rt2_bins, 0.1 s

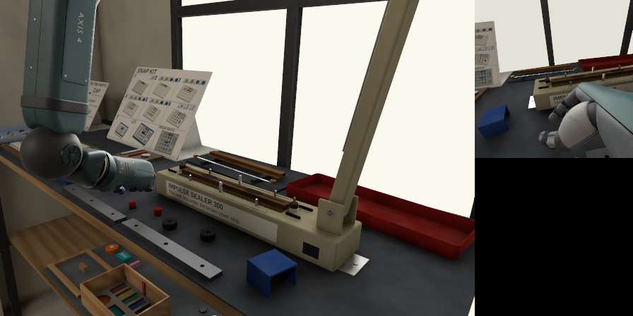R 383 -293 48, 73 -2 -68, -2 -100 1, 11, tips 15 28 124, 15 66 125, 6 43 72. Base. Camera -293 -224 310, 87 -39 -28, -40 -92 3

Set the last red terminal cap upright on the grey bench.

0 128 128 132 128 128 128 215 128 127 128 128 129 128 128 128 128 128 128 128
